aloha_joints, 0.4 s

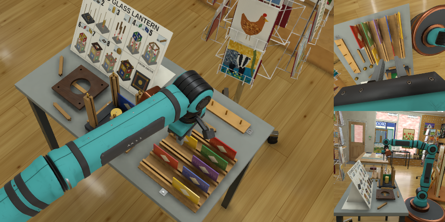R joints 14 -7 98 1 89 -103, 570 -120 219, 0 1 -100, -100 2 0, 28. Camera 78 -397 1172, 46 32 -83, 62 -78 4
[0.237, -0.124, 1.710, 0.012, 1.553, -1.792, 0.26]

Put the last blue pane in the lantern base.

[0.378, -0.107, 1.850, 0.001, 1.397, -1.932, 0.26]
